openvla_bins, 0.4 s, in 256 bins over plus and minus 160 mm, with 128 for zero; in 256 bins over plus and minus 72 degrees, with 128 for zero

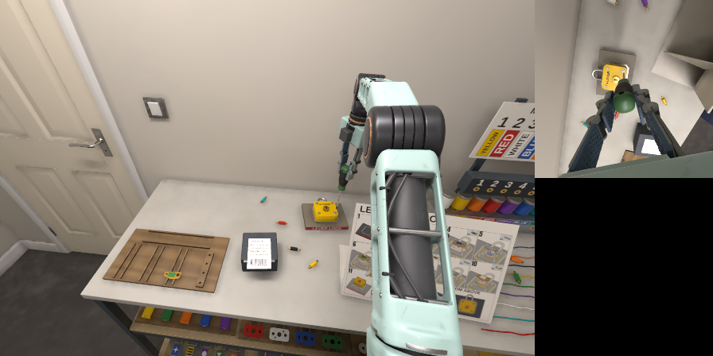R 267 -24 820, -1 77 63, 42 58 -70, 31. Base. Camera 773, 0 -77 -63

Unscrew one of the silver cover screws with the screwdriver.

128 128 128 128 194 182 1 128 128 128
